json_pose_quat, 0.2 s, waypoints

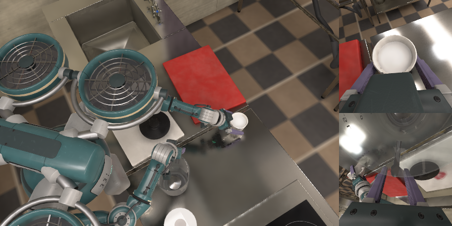R 310 205 171, 4 43 -90, -100 -5 -7, 40. L 528 433 39, 60 32 -73, 46 -89 0, 80. Camera 464 -136 1204, -20 42 -89, 96 28 -8
{"right": {"position": [0.310, 0.205, 0.171], "rotation": [0.173, -0.712, 0.667, 0.135], "gripper": 0.040}, "left": {"position": [0.528, 0.433, 0.039], "rotation": [0.087, -0.904, -0.223, -0.356], "gripper": 0.080}}

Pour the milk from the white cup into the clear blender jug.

{"right": {"gripper": 0.000}, "left": {"gripper": 0.040}}
